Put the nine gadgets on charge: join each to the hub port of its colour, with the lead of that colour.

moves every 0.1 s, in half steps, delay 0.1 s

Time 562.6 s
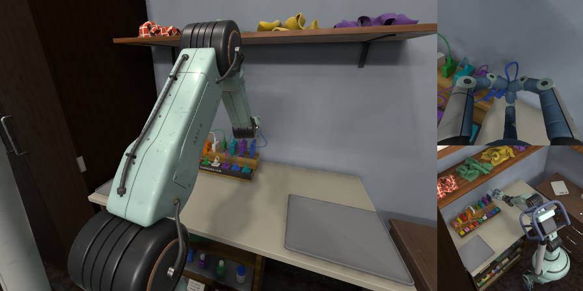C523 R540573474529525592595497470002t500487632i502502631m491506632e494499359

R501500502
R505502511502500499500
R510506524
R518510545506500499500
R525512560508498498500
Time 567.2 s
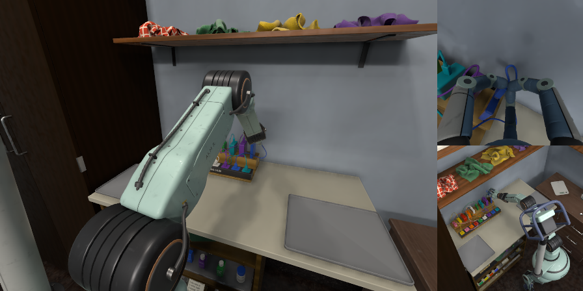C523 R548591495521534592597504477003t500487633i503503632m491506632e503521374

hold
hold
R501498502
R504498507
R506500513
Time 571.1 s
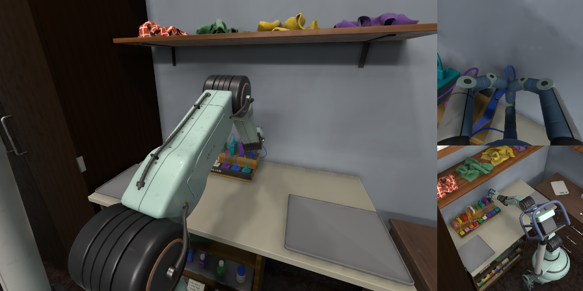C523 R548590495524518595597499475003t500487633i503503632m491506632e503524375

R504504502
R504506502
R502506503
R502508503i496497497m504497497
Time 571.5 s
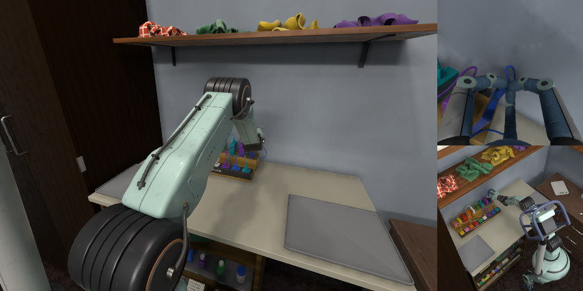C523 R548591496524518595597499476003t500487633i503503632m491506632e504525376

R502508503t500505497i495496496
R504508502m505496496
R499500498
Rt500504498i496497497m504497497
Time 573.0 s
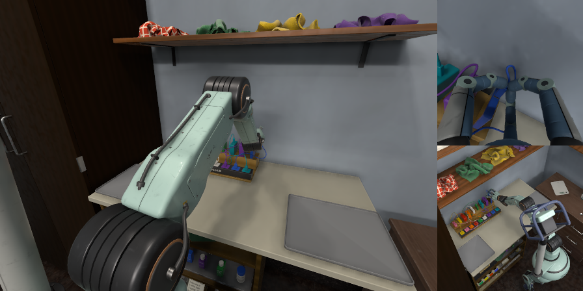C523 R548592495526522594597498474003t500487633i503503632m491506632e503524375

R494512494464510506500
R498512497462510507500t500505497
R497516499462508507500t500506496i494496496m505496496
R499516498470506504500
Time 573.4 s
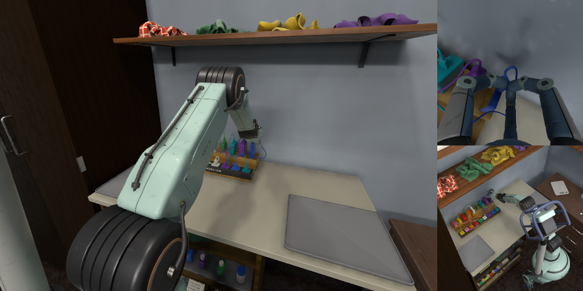C523 R547593493530546583595494469003t500486633i503503632m491507632e499518374

R501518497483504503500t500507496i493495495m506495495
hold
R502518496t500508495i492494494m508494494
hold
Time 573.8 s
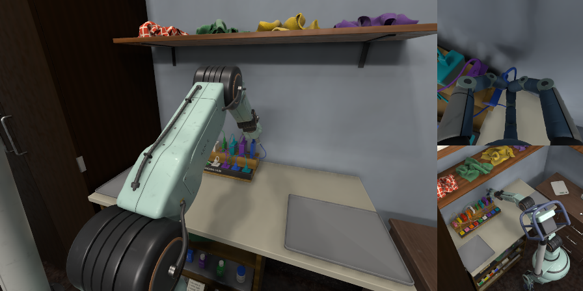C523 R547593493532557576594493466003t500487633i503503631m491507632e498518375

R501520497i491493493m509493493
R501526497t500509494i490493492m509493492
R501530497t500510493i489492491m510493492
R502536496m510492491
R502502503500500500500t500511493i488492490m511492491
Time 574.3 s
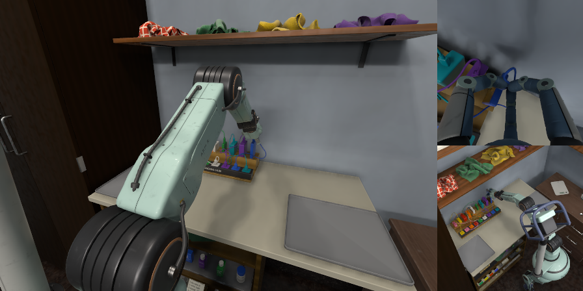C523 R547593493532556576594493466003t500487633i503503631m492507632e498519375

hold
Rt500512492i487491489m512491490
Ri486491488m513491489
Rt500513491i485490487m513490488
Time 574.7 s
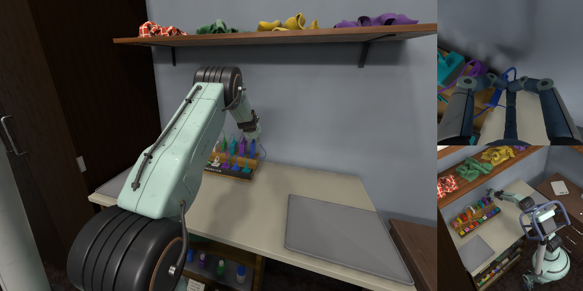C523 R547593494532556576594493466002t500487633i503503632m492507632e498518374

Rt500514490i485490486m514490487
R500504500i485490485
Rt500511492i489492489m511492490
Rt500504496i501499496m502497496
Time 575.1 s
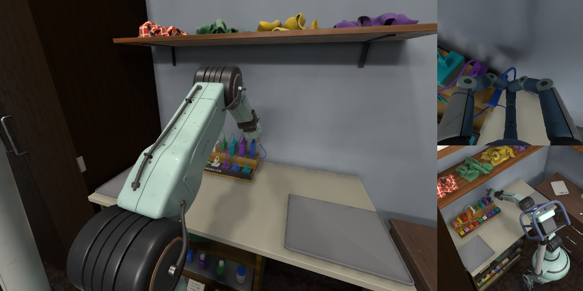C523 R547593494532556577594493466002t500487633i502503632m492506632e498518374

Rt500497499i511505500m494502500
Rt500496499i513506501m493502501
Rt500495500i514506502m493502502
Ri507504502
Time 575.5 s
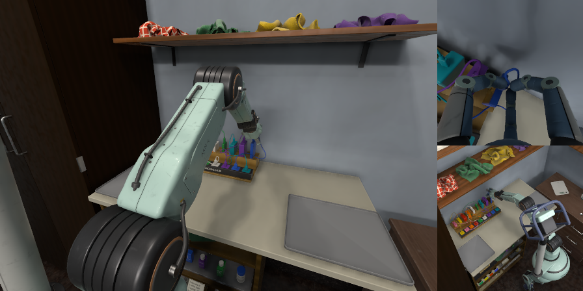C523 R547593494532556576594493466011t500485631i510506631m489507631e498518375

Rt500496502i502501501
hold
R499498498
R499496494i499500500
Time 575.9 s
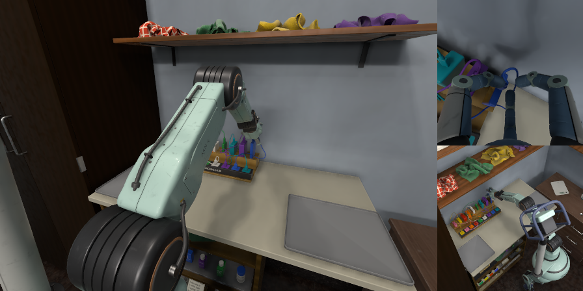C523 R547593494532556576594493466020t500482632i516509633m485509632e498518374

R495488489t500500501
R494482483t500502500
R492478479t500502499
R490476476
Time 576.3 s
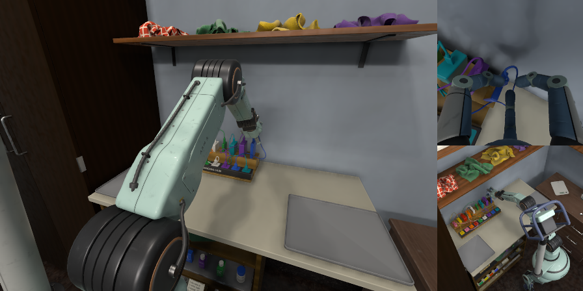C523 R546590491531556577594493467020t500481633i515509633m485509632e497515372

R490478476
R491484482
R495492491
hold
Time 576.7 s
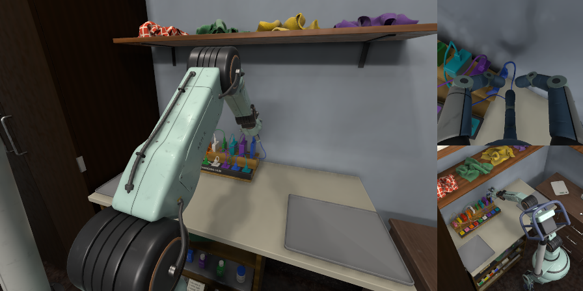C523 R544586486531556577594493467020t500482632i515509633m485509632e496509368

hold
R500500500
hold
hold
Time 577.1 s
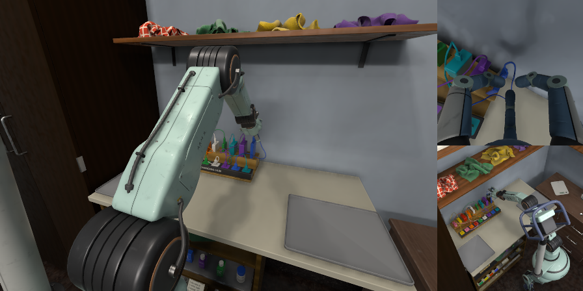C523 R544586486531556577594493467020t500482632i515509633m485509632e496509368

R498494492500500500500t500496500i503502500m496502500
R493486485t500485501i514508502m486508502
R486478473498500501500t500483506i517509507m483510507
R480474463497500502500t500485506
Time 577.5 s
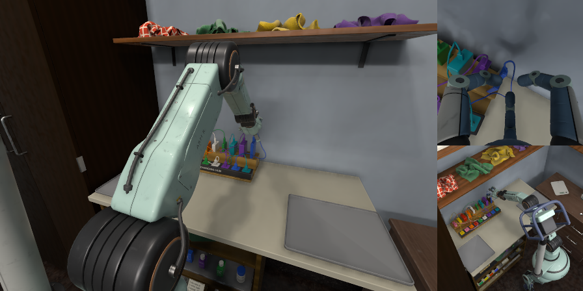C523 R543584484531556576594493467036t500473633i522513634m478513634e495507367

R472470449497498502500i507504504m493504504
R464472440495498503500t500497502
R456476435492496502500
R451484434490496503500
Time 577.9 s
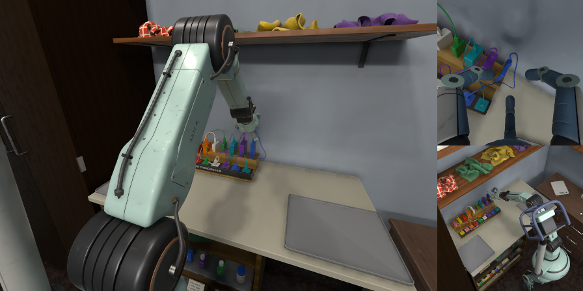C523 R536577472529559575595494468059t500463639i532519639m468519639e491497358

R446490434491496505500
R444494434491496505500
R444494434493494504500
R442494432493494504500
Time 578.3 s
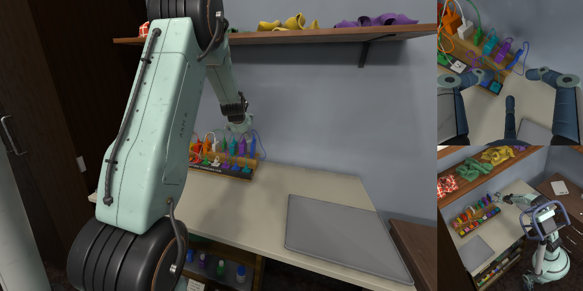C523 R525575457526564572596494471059t500463639i532519639m468519639e485487347

R444496434493494504500
R444496434492494502500
R444496434492494502500
R442496432495494503500
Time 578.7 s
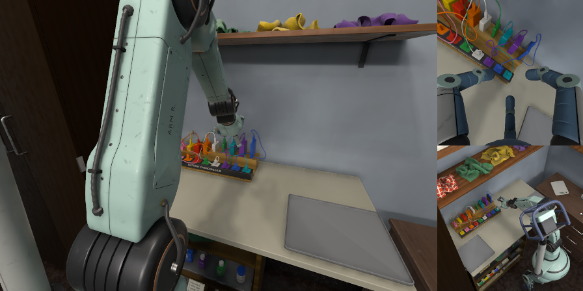C523 R513574442522567571597495476059t500463639i532519639m468519639e480480334

R444496434495492503500
R444496434495492503500
R446496437497492502500
R448496441497492502500
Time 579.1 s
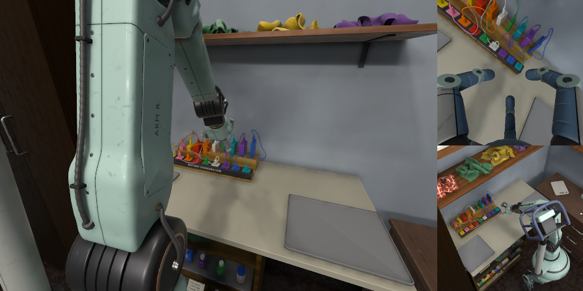C523 R501573427517570570598495481059t500463639i532519639m468519639e474475321

R456496450497494502500
R463498459499494503500
R475500473
R483500484498496501500
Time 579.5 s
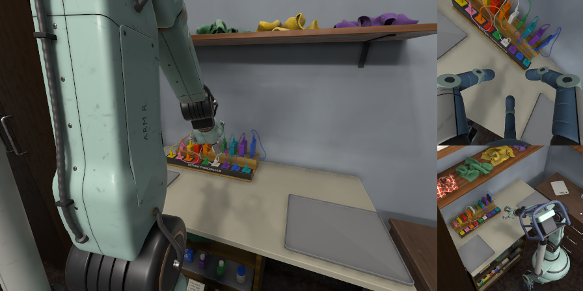C523 R493572417513570570599496485059t500463639i532519639m468519639e471473309

R490500492
hold
hold
hold
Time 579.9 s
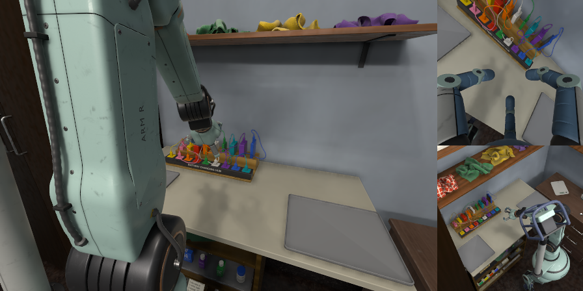C523 R491572415513571570599496486059t500463639i532519639m468519639e471472306

R500500500500500500500
hold
hold
hold
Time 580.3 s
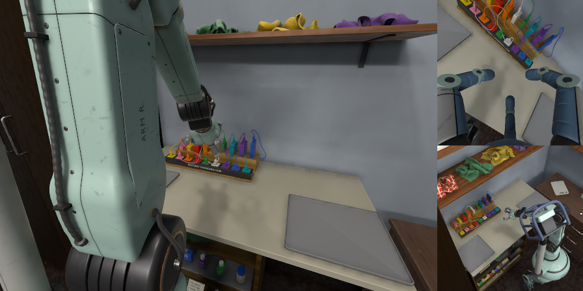C523 R491572415513571570599496486059t500463639i532519639m468519639e471472306

hold
hold
hold
hold
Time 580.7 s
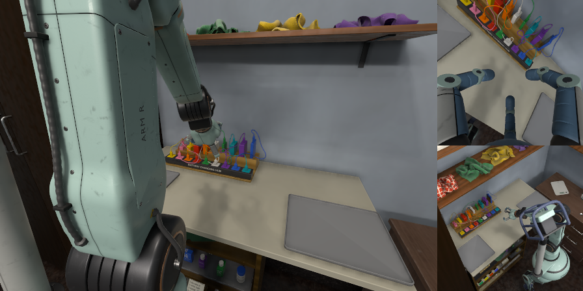C523 R491572415513571570599496486059t500463639i532519639m468519639e471472306

done
